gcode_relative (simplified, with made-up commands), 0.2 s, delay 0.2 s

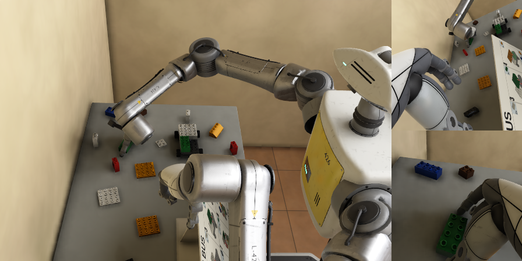R 660 -384 17, 39 -13 -91, -33 -94 -1, 58, tips 10 -1 134, 16 99 136, 7 48 75, -11 45 67. L 478 182 370, 0 0 -100, -45 89 0, 67, tips 12 -9 134, 25 -92 136, 7 -92 135, -11 -43 71. Base. Camera 510 738 1076, -6 -75 -66, -100 3 6

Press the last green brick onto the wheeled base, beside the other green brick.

T1 G91 G1 X0.0 Y0.0 Z0.0 A0.0 B0.0 C0.0 S56.6
T1 M100 (thumb) 0.3 6.6 0.4
T2 G91 G1 X0.0 Y0.0 Z0.0 A0.0 B0.0 C0.0 S66.8
